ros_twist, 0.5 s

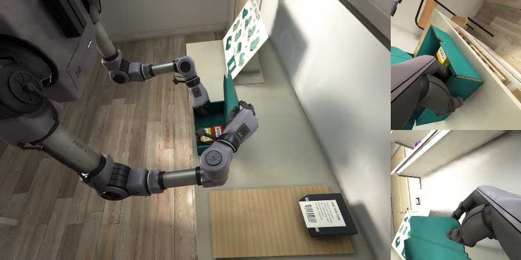R 519 -84 1059, 14 89 -43, 79 16 59, 1, tips 16 33 125, 21 56 126, 5 43 74, -11 40 66, -27 38 60. L 409 109 830, 35 10 -93, -4 99 9, 4, tips 13 -38 124, 21 -57 124, 5 -56 124, -12 -44 55, -28 -40 50. Base. Camera 389 -488 1559, -3 55 -83, 100 -6 -8

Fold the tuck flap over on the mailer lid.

right_twist: {linear: {x: -0.006, y: 0.001, z: 0.000}, angular: {x: 0.03, y: -0.13, z: 0.02}}
right_gripper: {position: 0.000}
right_thumb: {thumb_x: 0.007, thumb_y: 0.057, thumb_z: -0.030}
right_index: {index_x: -0.004, index_y: -0.052, index_z: -0.031}
right_middle: {middle_x: 0.000, middle_y: 0.000, middle_z: -0.009}
right_ring: {ring_x: 0.000, ring_y: 0.000, ring_z: -0.009}
right_little: {little_x: 0.000, little_y: 0.000, little_z: -0.008}
left_twist: {linear: {x: 0.000, y: 0.000, z: 0.000}, angular: {x: 0.00, y: 0.00, z: 0.00}}
left_gripper: {position: 0.000}
left_thumb: {thumb_x: 0.000, thumb_y: 0.000, thumb_z: 0.000}
left_index: {index_x: 0.000, index_y: 0.000, index_z: 0.000}
left_middle: {middle_x: 0.000, middle_y: 0.000, middle_z: 0.000}
left_ring: {ring_x: 0.000, ring_y: 0.000, ring_z: 0.000}
left_little: {little_x: 0.000, little_y: 0.000, little_z: 0.000}
cmd_vel: {linear: {x: 0.000, y: 0.000}, angular: {z: 0.000}}
